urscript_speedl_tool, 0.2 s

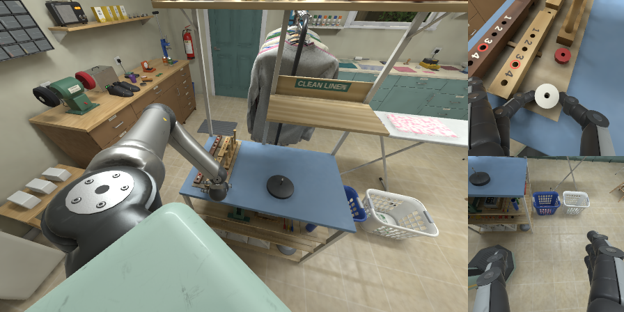R 597 432 -274, 22 73 64, 97 -11 -21, 126, tips 0 -75 145, 23 74 147, 0 74 147, -23 74 147. L -78 742 490, -5 77 64, 100 0 7, 32, tips 0 27 144, 23 -99 132, 0 -23 146, -23 -99 132. Base. Head 42 46. Camera 1613, 0 72 70, 100 0 0

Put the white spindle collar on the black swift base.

speedl(in_tool([0.000, 0.000, 0.000, 0.00, 0.00, 0.00]), a=5) # right
rq_move(0) # right
set_thumb([0.000, 0.000, 0.000]) # right
set_index([0.000, 0.000, 0.000]) # right
set_middle([0.000, 0.000, 0.000]) # right
set_ring([0.000, 0.000, 0.000]) # right
speedl(in_tool([0.007, 0.000, -0.012, 0.00, 0.00, 0.00]), a=5) # left
rq_move(224) # left
set_thumb([0.000, -0.055, -0.031]) # left
set_index([0.000, 0.029, 0.023]) # left
set_middle([0.000, 0.073, -0.056]) # left
set_ring([0.000, 0.029, 0.023]) # left
set_base([0.000, 0.000, 0.00])
set_head([0.00, 0.00])
